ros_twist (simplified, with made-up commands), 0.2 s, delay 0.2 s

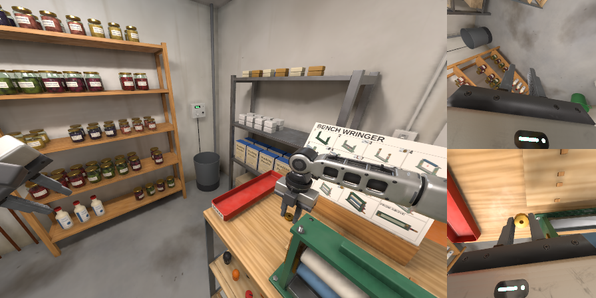R 496 -199 132, 0 0 -100, -70 -71 0, 29. L 339 341 330, 48 0 -88, -81 38 -45, 28. Base. Head 2 25. Camera 132 4 538, 91 4 -42, 4 -100 0

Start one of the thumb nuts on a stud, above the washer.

right_twist: {linear: {x: 0.000, y: -0.002, z: 0.000}, angular: {x: 0.00, y: 0.00, z: 0.00}}
right_gripper: {position: 0.000}
left_twist: {linear: {x: 0.002, y: -0.002, z: 0.000}, angular: {x: 0.00, y: 0.00, z: 0.00}}
left_gripper: {position: 0.028}
cmd_vel: {linear: {x: 0.000, y: 0.000}, angular: {z: 0.05}}
head: {pan: 0.00, tilt: 0.00}
